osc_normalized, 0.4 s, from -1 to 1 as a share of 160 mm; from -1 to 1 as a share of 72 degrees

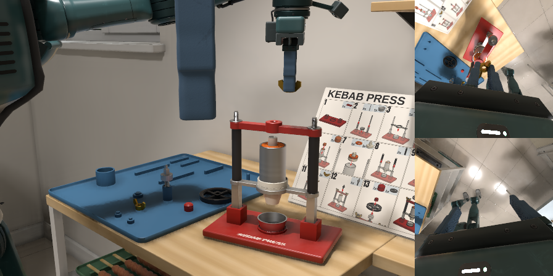R 378 -325 383, 0 0 -100, 0 -100 0, 110. L 553 200 314, -1 0 -100, -25 -97 0, 19. Base. Camera 376 -652 425, 3 97 -24, 100 -3 -2

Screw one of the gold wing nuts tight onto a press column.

[0.000, 0.000, 0.000, 0.000, 0.000, 0.000, -1.00, 0.216, -0.136, -0.131, -0.002, -0.001, 0.028, 0.82, 0.000, 0.000, 0.000]
